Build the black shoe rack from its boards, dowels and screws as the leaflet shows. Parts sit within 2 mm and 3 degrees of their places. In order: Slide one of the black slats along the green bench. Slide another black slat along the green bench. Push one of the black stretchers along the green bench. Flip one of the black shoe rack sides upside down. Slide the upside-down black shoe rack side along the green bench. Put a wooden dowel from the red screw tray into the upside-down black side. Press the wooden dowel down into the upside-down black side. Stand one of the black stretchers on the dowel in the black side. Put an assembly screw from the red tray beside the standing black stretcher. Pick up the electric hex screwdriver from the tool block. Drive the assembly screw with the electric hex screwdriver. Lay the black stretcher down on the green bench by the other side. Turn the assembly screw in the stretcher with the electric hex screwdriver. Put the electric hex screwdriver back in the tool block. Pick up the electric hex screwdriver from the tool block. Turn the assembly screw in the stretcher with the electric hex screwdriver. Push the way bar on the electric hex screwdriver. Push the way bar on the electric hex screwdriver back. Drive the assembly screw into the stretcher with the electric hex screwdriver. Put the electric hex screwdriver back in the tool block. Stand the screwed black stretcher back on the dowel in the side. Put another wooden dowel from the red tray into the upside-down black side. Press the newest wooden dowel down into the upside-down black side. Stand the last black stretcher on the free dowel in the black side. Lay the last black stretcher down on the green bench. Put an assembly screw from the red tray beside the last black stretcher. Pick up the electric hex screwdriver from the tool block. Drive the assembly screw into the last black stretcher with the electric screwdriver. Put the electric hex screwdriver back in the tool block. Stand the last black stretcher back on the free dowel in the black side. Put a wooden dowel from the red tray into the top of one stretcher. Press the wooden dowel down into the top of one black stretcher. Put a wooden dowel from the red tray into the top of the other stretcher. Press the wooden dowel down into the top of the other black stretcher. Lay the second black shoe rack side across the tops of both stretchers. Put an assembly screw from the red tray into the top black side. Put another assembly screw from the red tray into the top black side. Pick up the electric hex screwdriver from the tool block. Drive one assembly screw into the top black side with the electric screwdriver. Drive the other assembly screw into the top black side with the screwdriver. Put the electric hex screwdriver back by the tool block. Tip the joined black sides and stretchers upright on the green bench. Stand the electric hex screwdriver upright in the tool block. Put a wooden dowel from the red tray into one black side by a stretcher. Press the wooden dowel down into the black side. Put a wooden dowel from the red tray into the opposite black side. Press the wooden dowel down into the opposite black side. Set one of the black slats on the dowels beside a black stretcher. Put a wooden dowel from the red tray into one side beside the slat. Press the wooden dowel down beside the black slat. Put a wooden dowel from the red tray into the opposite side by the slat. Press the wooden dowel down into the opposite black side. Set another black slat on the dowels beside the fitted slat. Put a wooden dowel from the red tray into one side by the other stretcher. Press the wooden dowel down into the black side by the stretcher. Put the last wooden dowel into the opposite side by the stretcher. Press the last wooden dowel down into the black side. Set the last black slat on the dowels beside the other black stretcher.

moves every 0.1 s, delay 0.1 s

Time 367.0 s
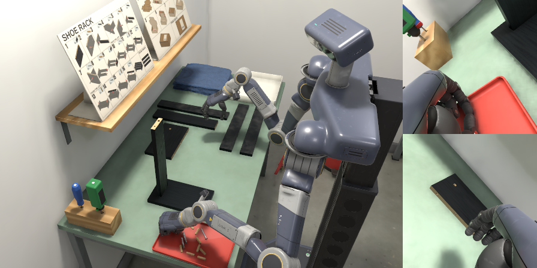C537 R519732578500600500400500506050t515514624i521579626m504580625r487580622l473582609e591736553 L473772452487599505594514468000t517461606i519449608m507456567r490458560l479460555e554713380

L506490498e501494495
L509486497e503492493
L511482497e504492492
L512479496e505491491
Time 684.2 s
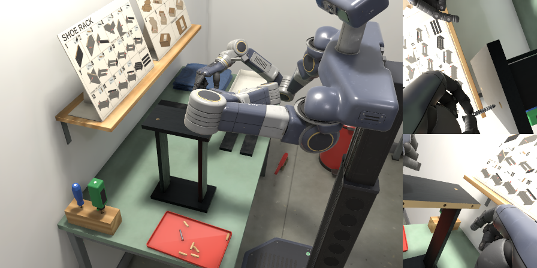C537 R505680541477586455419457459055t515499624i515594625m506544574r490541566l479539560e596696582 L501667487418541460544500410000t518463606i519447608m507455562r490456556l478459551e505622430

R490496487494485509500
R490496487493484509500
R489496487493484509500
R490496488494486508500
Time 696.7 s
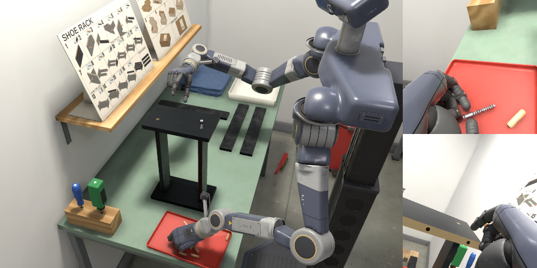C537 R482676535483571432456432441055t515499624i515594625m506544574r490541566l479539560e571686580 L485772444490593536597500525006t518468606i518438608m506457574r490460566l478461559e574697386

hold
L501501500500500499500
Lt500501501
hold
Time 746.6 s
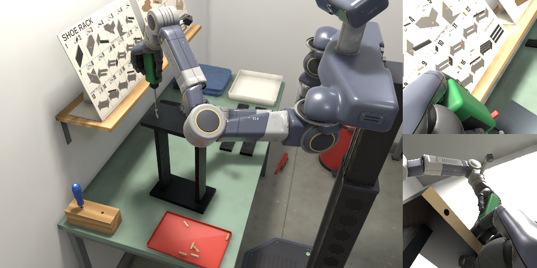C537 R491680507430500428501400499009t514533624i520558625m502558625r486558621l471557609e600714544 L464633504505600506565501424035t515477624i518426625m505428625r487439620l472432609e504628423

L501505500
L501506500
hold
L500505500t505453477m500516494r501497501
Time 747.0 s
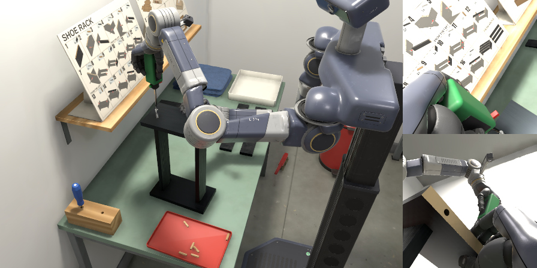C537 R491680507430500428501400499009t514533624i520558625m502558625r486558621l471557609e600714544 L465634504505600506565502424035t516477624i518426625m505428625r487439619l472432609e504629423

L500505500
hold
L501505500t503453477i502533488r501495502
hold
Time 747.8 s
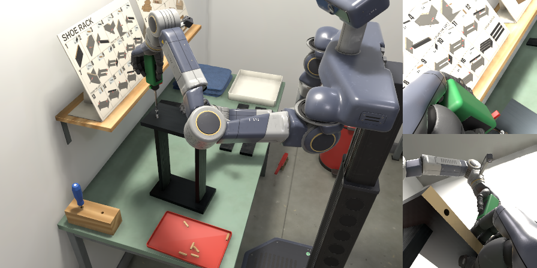C537 R491680507430500428501400499009t514533624i520558625m502558625r486558621l471557609e599714544 L464635503505600506566501425035t516478624i523426626m505428625r488438620l472432609e504629423

L501505502
L501505501i499532488
L501506501
L501505501
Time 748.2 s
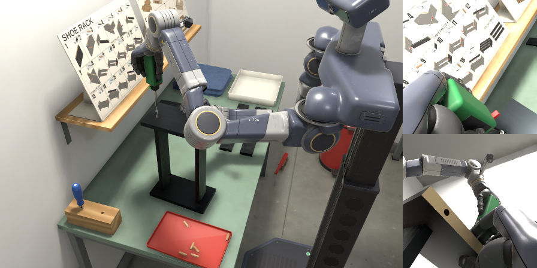C537 R491680507430500428501400499009t514533624i520558625m502558625r486558621l471557609e599714544 L464635504505600505566501425035t516478624i523426626m504428625r488439620l472432609e504629423

L502503501
L502501501
L502500502
hold
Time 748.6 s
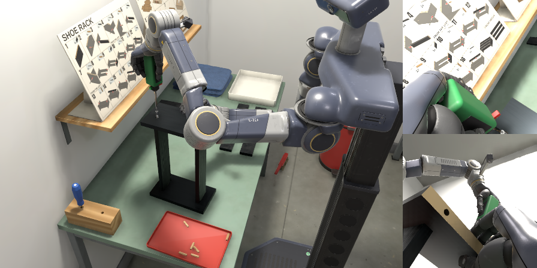C537 R491680507430500428501400499009t514533624i520558625m502558625r486558621l471557609e600714544 L464635503505600505566501425035t516478624i524426626m505428625r488438620l472432609e504629423

hold
L502499501
hold
hold
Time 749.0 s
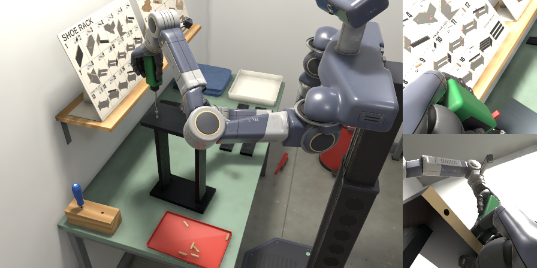C537 R491680507430500428501400499009t514533624i520558625m502558625r486558621l471557609e600714544 L464636504505600505566500425035t516478624i524426626m505428625r488438620l472432609e504630423

Lm500516495r500498500
hold
hold
Lr500501500
L502501501
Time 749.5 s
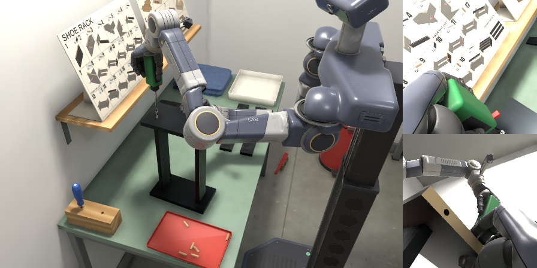C537 R491680507430500428501400499009t514533624i520558625m502558625r486558621l471557609e600714544 L464636504505600505566500425036t516478624i524426626m505428625r488437620l472432609e504630423

L502504500
L502506500r500497501
L501507500
L500507500501501499500
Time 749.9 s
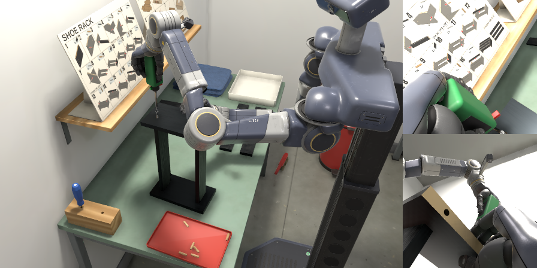C537 R491680507430500428501400499009t514533624i520558625m502558625r486558621l471557609e600713544 L464636504504600506566501425035t516478624i524426626m505428625r488438620l472432609e504630423

L500508500r501499500
hold
L501509501
Li496532488r500501500
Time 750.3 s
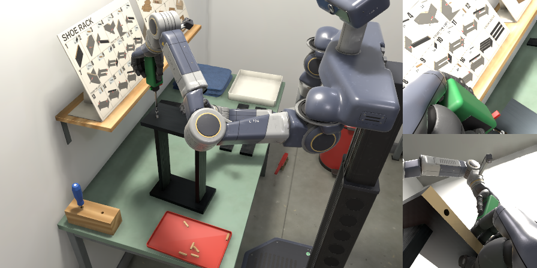C537 R491680507430500428501400499009t514533624i520558625m502558625r486558621l471557609e599713544 L464636503504600506566502425035t516478624i524427626m505428625r488438620l472432609e504630422

hold
hold
Lt502452477i498533488r500496501
hold
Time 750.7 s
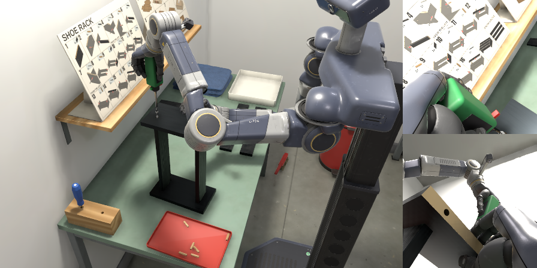C537 R491680507430500428501400499009t514533624i520558625m502558625r486558621l471557609e599714544 L464636504504600506566502425035t518478624i522426626m504429625r488440620l472432609e504631422

L501508500
L501508500t501452477r501499500
Lr501503499
L501508501
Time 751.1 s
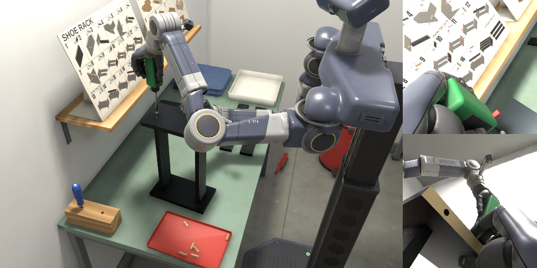C537 R491680507430500428501400499009t514533624i520558625m502558625r486558621l471557609e599714544 L464637503504600506566502425035t518478624i525426626m505429625r488437620l472432609e504631422

hold
L502508501
Ri499474486r500496499 Lr500501500
L501508500
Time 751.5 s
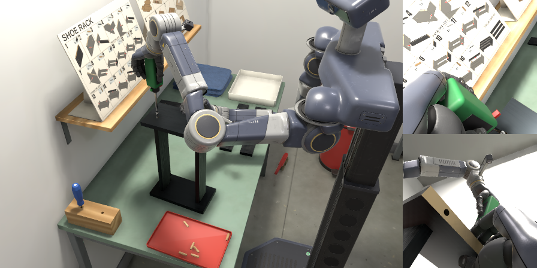C537 R491680507430500428501400499009t514533624i520558625m502558625r486558621l471557609e599714544 L464637504504600506567502425035t518478624i525426626m505429625r488438620l472432609e504631422

hold
L502508501t499452477i495533487r500499501
L502508501
hold
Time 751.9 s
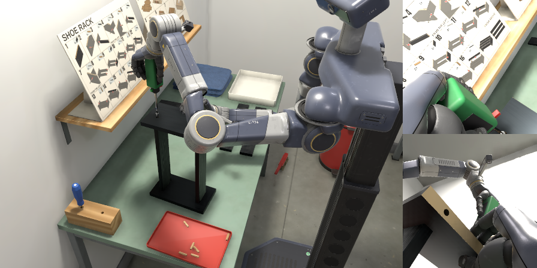C537 R491680507430500428501400499009t514533624i521557625m502558625r486558621l471557609e600714544 L464638504504600506567502426035t519478624i524426626m504429625r488438620l472432609e504632422

L501508500m501514495r501497501
L501508500
L501508500
L501508500t497452477r500499500
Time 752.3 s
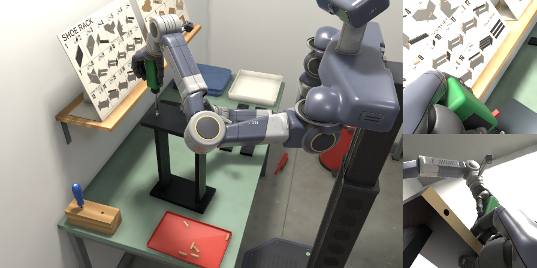C537 R491680507430500428501400499009t514533624i521557625m502558625r486558621l471557609e600714544 L464638504504600506567502426035t519478624i523426626m505429625r488437621l472432609e504632422

L501508500r500502499
L501508501
L501508500t496452477r501503499
L501508500
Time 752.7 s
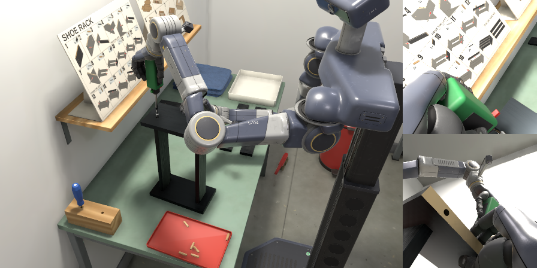C537 R491680507430500428501400499009t514533624i521557625m502558625r486558621l471557609e600714544 L464639504504600506567502426035t519478624i523426626m505429625r488437621l472432609e504632422

L501508500
L501508500
L501509500
hold
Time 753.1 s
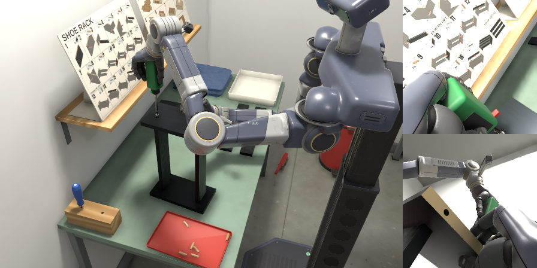C537 R491680507430500428501400499009t514533624i521557625m502558625r486558621l471557609e600714544 L464639504504600507567502426035t519478624i523426626m505429625r489437621l472432609e504633422

hold
L501509500t494452477
hold
hold
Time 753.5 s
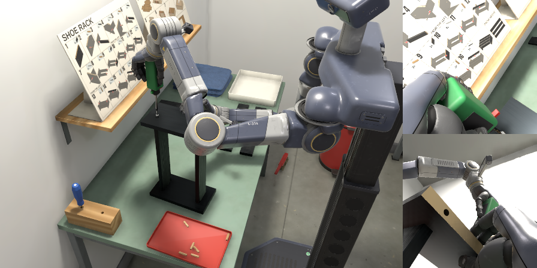C537 R491680507430500428501400499009t514533624i521557625m502558625r486558621l471557609e599714544 L464639504504600507567502426035t519478624i523426626m505430625r489437621l472432609e504633421

hold
L502509500
hold
hold
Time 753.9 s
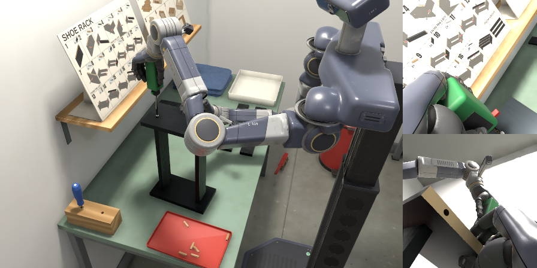C537 R491680507430500428501400499009t514533624i521557625m502558625r486558621l471557609e599714544 L464640504504600507568502426035t520478624i523426626m505430625r489437620l472432609e504633421

L501508500
L501508500
L501509500
hold
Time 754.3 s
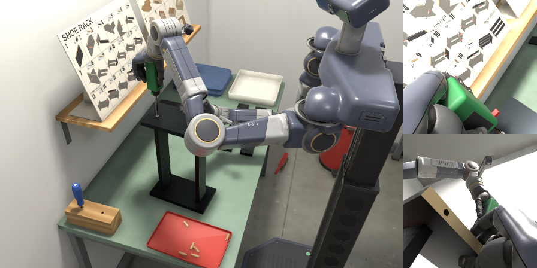C537 R491680507430500428501400499009t514533624i521557625m502558625r486558621l471557609e600714544 L464640504504600507568502426035t520478624i523426626m505430625r489437620l472432609e504634421

hold
hold
hold
hold
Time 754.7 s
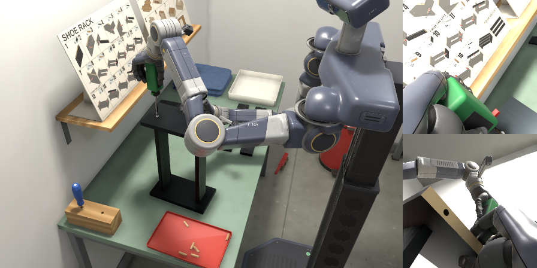C537 R491680507430500428501400499009t514533624i521557625m502558625r486558621l471557609e599714544 L464641504504600507568502427035t520478624i523426626m505430625r489438620l472432609e504634421

hold
hold
Lt492452476i497534487m501512496r501500500
hold
